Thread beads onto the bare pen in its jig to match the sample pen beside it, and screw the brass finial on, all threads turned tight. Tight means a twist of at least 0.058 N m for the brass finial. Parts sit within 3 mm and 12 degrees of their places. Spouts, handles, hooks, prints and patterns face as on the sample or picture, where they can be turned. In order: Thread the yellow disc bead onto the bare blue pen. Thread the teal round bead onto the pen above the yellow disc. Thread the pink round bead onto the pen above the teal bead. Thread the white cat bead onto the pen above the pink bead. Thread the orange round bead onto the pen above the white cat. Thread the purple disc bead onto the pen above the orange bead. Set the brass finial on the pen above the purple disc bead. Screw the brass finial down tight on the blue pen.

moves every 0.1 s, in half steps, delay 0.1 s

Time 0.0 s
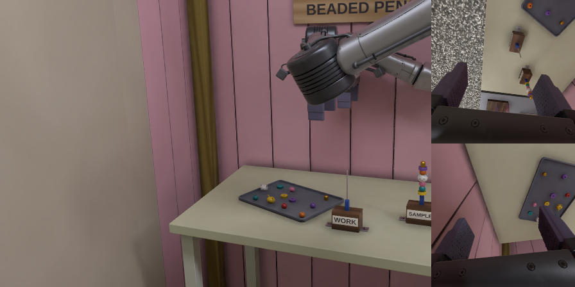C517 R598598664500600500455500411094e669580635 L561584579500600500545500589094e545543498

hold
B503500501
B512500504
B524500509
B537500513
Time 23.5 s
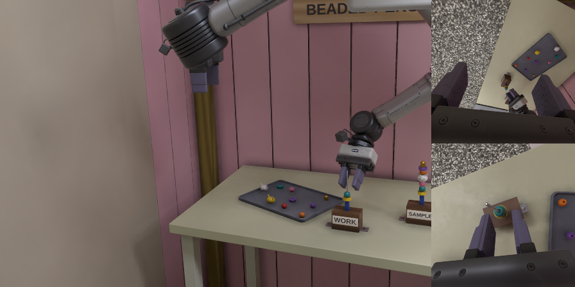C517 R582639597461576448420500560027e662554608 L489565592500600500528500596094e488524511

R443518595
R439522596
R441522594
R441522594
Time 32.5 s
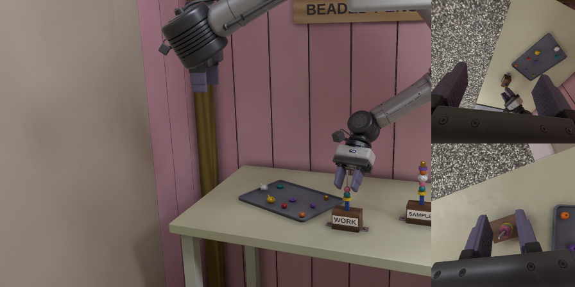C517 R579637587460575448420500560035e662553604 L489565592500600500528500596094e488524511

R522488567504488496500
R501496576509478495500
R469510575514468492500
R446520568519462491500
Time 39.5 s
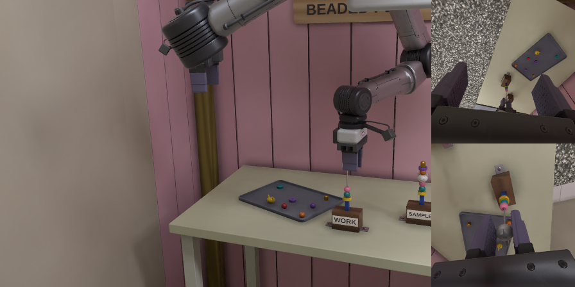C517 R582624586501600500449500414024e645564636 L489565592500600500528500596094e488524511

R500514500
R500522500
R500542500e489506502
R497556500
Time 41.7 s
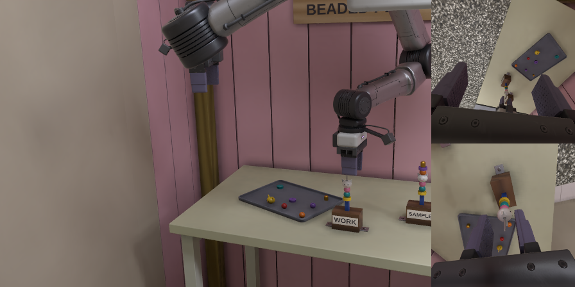C517 R582624586500600500449500414033e645564636 L489565592500600500528500596094e488524511

R464432523
R435464542
R419504551
R425544549
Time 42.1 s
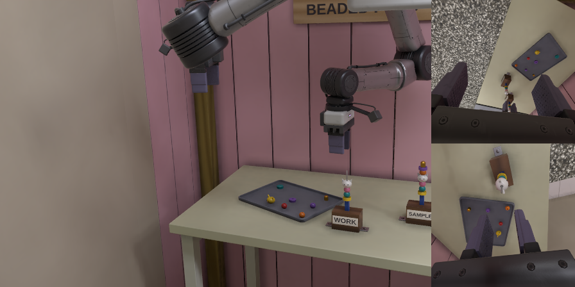C517 R570614594500600500449500414033e638566640 L489565592500600500528500596094e488524511

R444576537500502500500
R458592528
R465600522e462512503
R468602522
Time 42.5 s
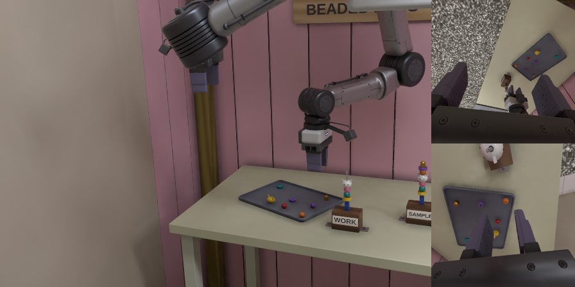C517 R561629600501600500448500415033e631568641 L489565592500600500528500596094e488524511

R468600522
R468600522
R471586519
R478564515
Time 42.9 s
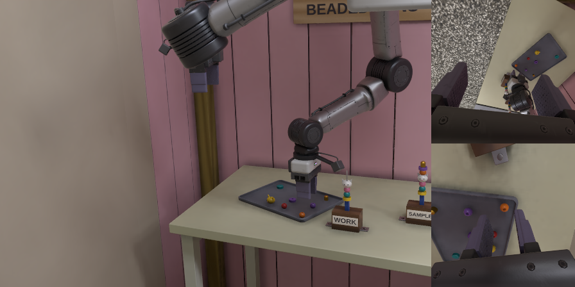C517 R553653605500600500448500415033e619572638 L489565592500600500528500596094e488524511

R488538508500502500500
R496516504
hold
hold
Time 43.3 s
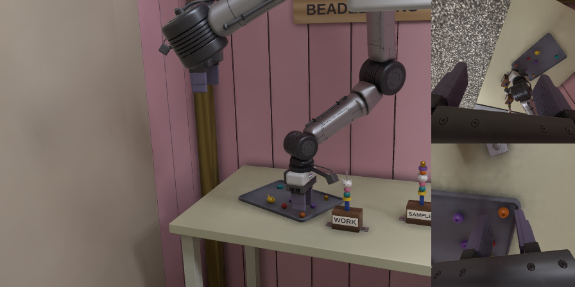C517 R551658606500600500447500415033e616572637 L489565592500600500528500596094e488524511

hold
hold
R500516500500500500493
R500528500
R499530499
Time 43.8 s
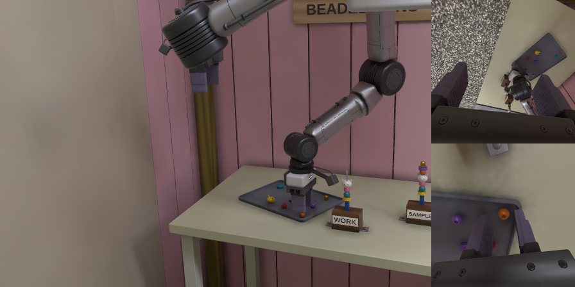C517 R552660606501600500447500415033e616572637 L489565592500600500528500596094e488524511

R500522500
R500512500
R500504500
hold
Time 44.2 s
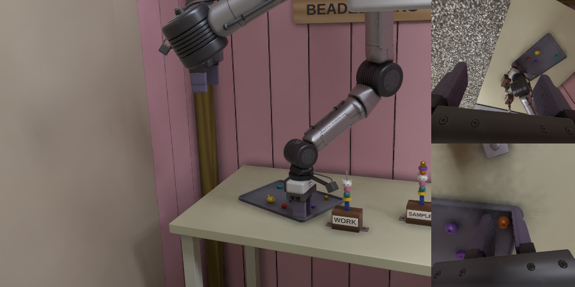C517 R551664606500600500447500415026e613573635 L489565592500600500528500596094e488524511

hold
R500500500500500500487
hold
hold
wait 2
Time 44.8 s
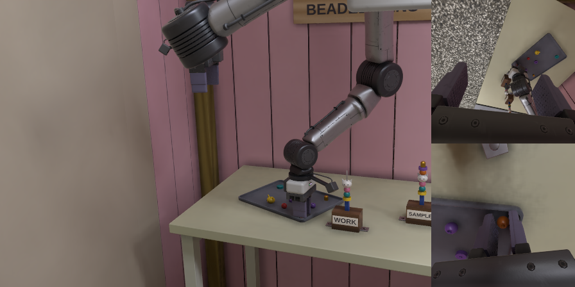C517 R551664606500600500447500415015e613573635 L489565592500600500528500596094e488524511

hold
R500490500
R500474500
R503454500e519494520
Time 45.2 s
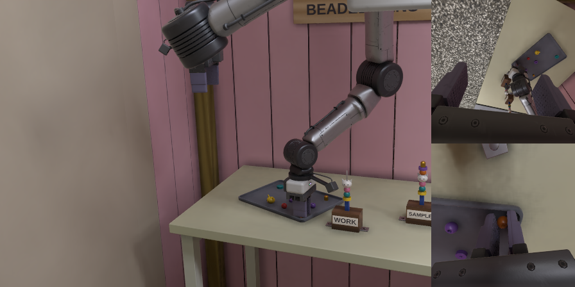C517 R551664606500600500447500415015e614573635 L489565592500600500528500596094e488524511

R504438499
R509424495
R516416488
R527410482
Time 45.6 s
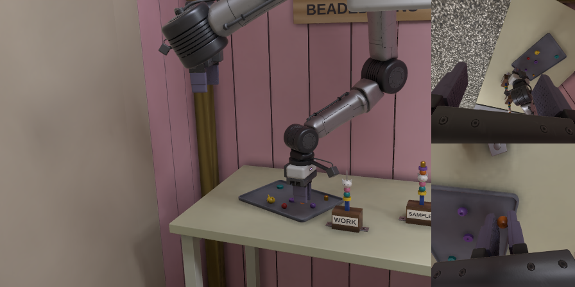C517 R553649605500600500447500415015e621571640 L489565592500600500528500596094e488524511

R532408481
R538410476
R548416469e542488504
R561434459
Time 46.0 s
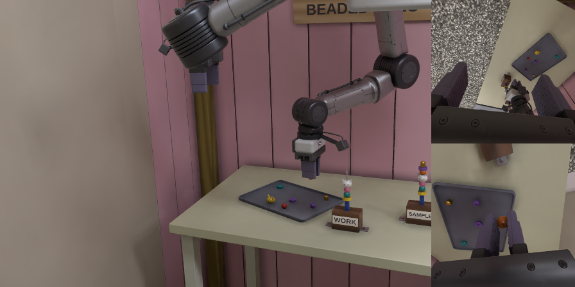C517 R560629601500600500447500415015e631568641 L489565592500600500528500596094e488524511

R572456454
R569476454
R553492463
R532502478
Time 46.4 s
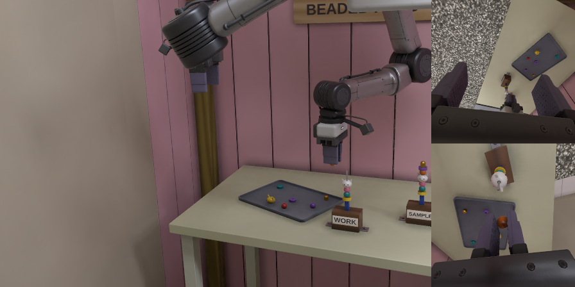C517 R574621592500600500447500415015e641565638 L489565592500600500528500596094e488524511

hold
hold
hold
hold
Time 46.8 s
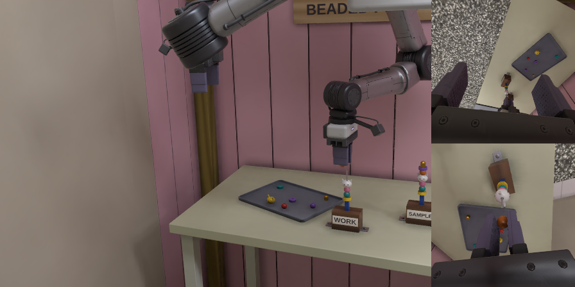C517 R576621590500600500447500415015e642565637 L489565592500600500528500596094e488524511

R512504492
R520508486
R516510488
hold
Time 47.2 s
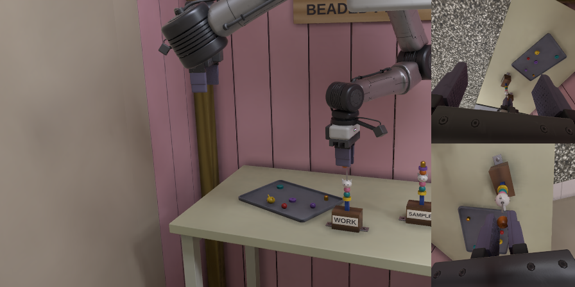C517 R579622588500600500447500415015e644564636 L489565592500600500528500596094e488524511

R500504500
R500506500
R500512500
R499516501
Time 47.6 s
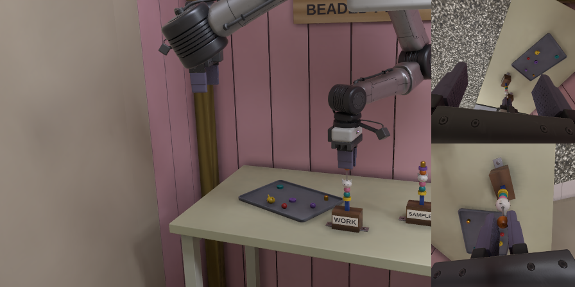C517 R579624588500600500447500415015e644565636 L489565592500600500528500596094e488524511

R500526500
R500532500
R500528500
R500520500
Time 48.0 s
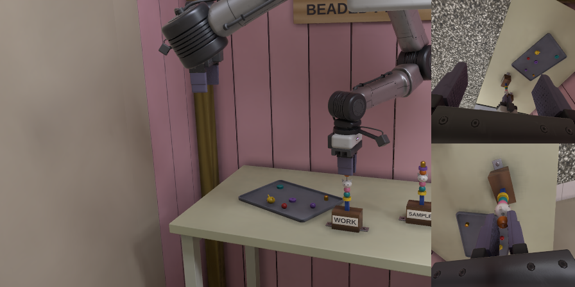C517 R579629588500600500447500415015e643565636 L489565592500600500528500596094e488524511

R500510500e494500505
hold
hold
hold
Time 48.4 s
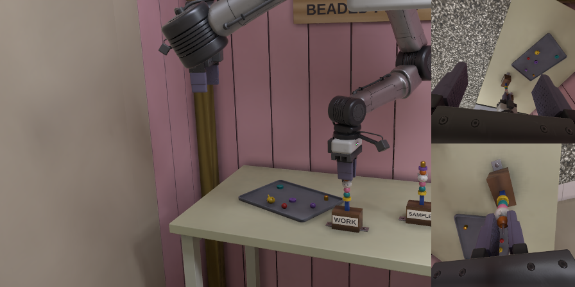C517 R579631588500600500447500415015e642565636 L489565592500600500528500596094e488524511

R501502501501500501517
hold
hold
hold
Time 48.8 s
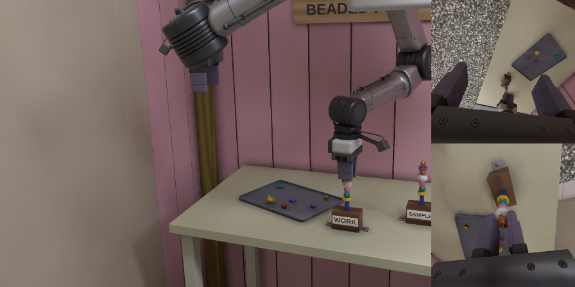C517 R579631588500600500447500415015e642565636 L489565592500600500528500596094e488524511

hold
hold
R500496500
R500480500
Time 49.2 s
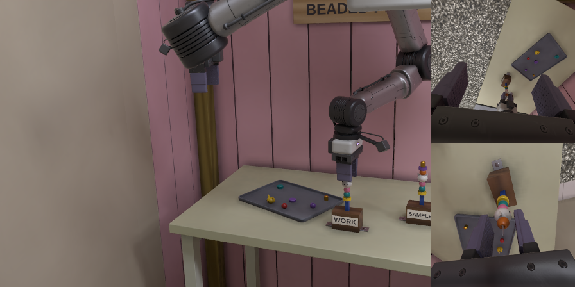C517 R579631588500600500447500415032e642565636 L489565592500600500528500596094e488524511

R497466503
R487468521500506500500
R473482542500514500500
R461512561500522500500
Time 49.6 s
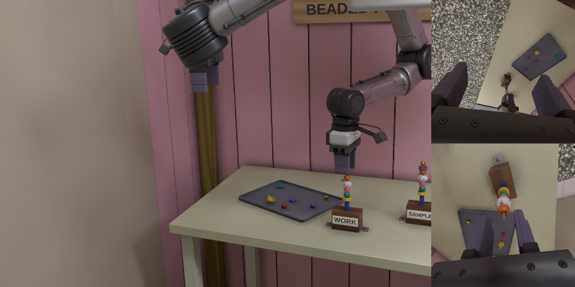C517 R577625592500600500443500418032e643564638 L489565592500600500528500596094e488524511

R454540571500526500500
R453556575500528500500
R454558576500526500500
R453556575500526500500e465510519
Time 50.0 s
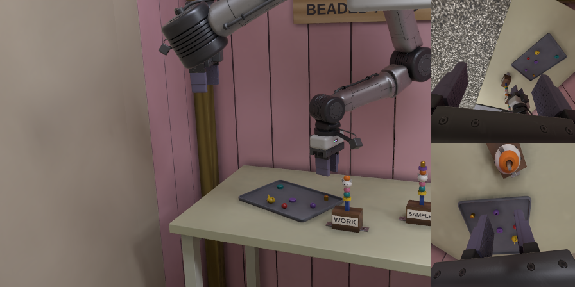C517 R567636608500600500428500430032e637566641 L489565592500600500528500596094e488524511

R453556575500528500500e461510517
R453556575500528500500
R454556574500526500500
R454556574500526500500
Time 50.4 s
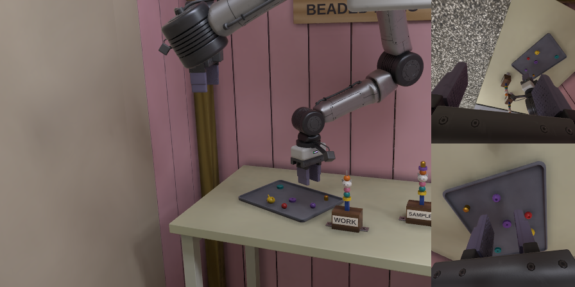C517 R557648624500600500416500446032e628568644 L489565592500600500528500596094e488524511

R455554569501526501500
R464544556501520501500
R476532536500514500500
R490516518
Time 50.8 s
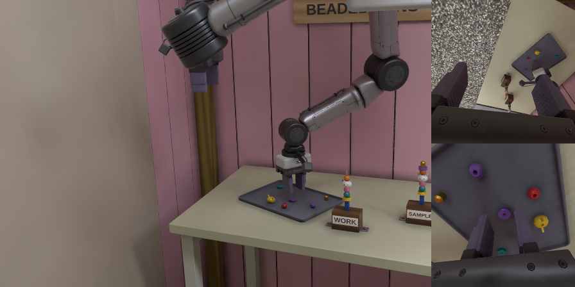C517 R549657636500600500409500460032e619570644 L489565592500600500528500596094e488524511

hold
hold
hold
R500500500
R500510500
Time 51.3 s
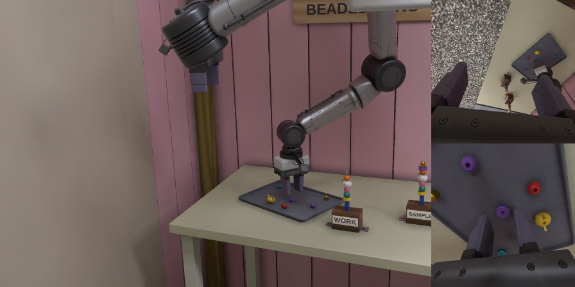C517 R549658636500600500408500460032e619570644 L489565592500600500528500596094e488524511

R500526500
R500536500
R500534500
R501522501
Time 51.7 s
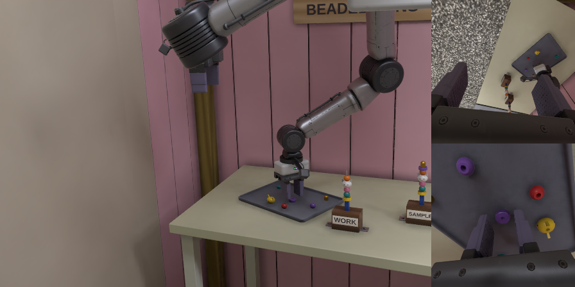C517 R549664636500600500408500460032e615571642 L489565592500600500528500596094e488524511

R500510500
hold
hold
hold
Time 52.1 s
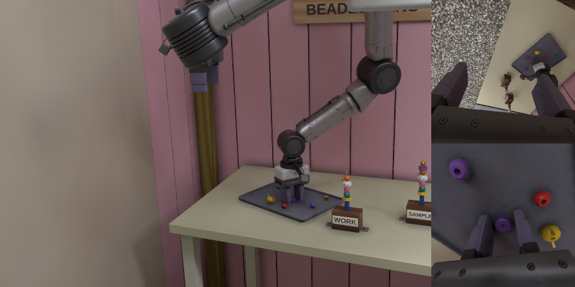C517 R549666636500600500408500460032e615571642 L489565592500600500528500596094e488524511

R500500500500500500487
hold
hold
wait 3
R500490500
